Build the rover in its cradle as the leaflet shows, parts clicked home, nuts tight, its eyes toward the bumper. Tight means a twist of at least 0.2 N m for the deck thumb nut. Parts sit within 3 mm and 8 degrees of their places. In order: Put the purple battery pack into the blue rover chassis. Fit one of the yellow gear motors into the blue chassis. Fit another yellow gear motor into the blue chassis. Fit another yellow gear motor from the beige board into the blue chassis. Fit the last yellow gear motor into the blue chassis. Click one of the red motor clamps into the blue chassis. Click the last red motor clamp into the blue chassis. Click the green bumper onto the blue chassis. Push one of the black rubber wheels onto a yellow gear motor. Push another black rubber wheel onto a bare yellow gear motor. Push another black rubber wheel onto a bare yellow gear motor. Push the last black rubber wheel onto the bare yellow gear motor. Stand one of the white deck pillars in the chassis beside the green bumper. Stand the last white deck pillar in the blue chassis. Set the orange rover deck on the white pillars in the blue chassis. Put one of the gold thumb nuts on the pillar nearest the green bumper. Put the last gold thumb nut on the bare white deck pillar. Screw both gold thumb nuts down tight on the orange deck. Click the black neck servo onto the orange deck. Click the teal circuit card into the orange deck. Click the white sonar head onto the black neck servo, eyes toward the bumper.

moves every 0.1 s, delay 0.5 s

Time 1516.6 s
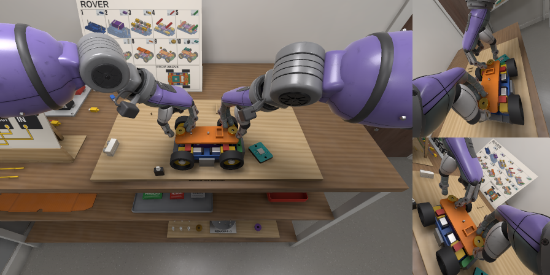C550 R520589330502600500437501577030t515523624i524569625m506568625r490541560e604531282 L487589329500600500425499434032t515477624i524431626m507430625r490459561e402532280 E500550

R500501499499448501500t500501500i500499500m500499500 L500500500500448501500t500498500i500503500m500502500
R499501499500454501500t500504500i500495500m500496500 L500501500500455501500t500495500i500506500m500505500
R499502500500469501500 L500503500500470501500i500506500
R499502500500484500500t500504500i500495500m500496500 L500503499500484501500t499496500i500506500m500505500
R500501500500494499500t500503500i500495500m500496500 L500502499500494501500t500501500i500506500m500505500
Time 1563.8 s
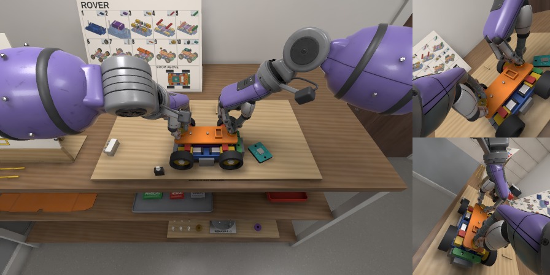C550 R520588330500600500401500516000t516543624i524549625m505547624r490542557e601541284 L486591330500600500470500405011t504466623i523439625m505441625r489457556e406538284 E500550

Li496516494m499515493
Lt513485494i496517493m499516492
hold
L500501497499498500500t512492497i496512495m500512494r501500501
L501501495498495500500t508510504i496500499m496502498r501501505
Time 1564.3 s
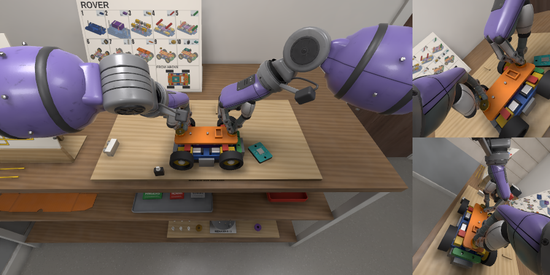C550 R520588330500600500401500516000t516543624i524549625m505547624r490542557e601541283 L486591331500600501469501405000t504449616i525444625m506443624r489457556e406538284 E500550

L501499494498490500500t505525506i498490500m497491500r501502508
L501497495499484500500t505529507i500488500m500489500r500500507
L501499496499476500500t506534508i500488500m500491501r500501505
L500503499499467500500t509528505i499494500r500501503e524504516
L500503501500463500500t506514502m499499500
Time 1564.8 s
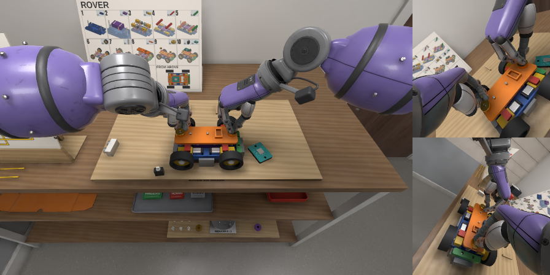C550 R520588330500600500401500516000t516543624i524549625m505547624r490542557e601541283 L486591331500600501472501404000t506447616i526445625m509442625r490457556e406538284 E500550

L500500502500463500500t502498501i500501500
L500500501500475500500t498492500
L500501501500488501500t498492500
hold
hold
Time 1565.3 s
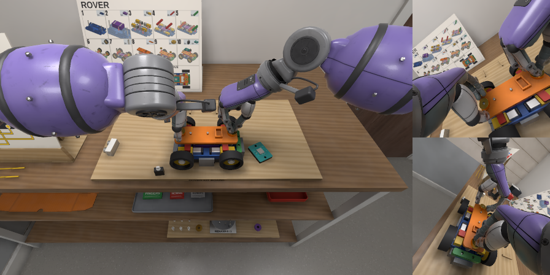C550 R520588330500600500401500516000t516543624i524549625m505547624r490542557e601541283 L487590329500600499512499401036t515482624i524431625m507431626r490460566e413539289 E500550

hold
L499503502
L499506503t500498500i500501501m500503500
Lt500496500i500504501m500506500
Lt500496500
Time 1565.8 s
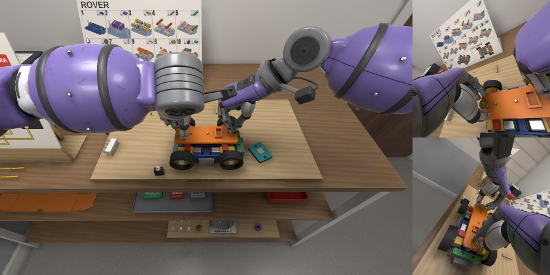C550 R520588330500600500401500516000t516543624i524549625m505547624r490542557e601541283 L487590329500600500541500409029t515475624i524432625m506431626r490460566e422541293 E500550

Lt500498500i500507500m500506500
Lt500501500i500507500m500506500
Li500507500m500501500
Lt500499500i500503499m500502499
Lt501484496i498507497m500507496r500500499
Lt503471491i497512495m499513494r500500497
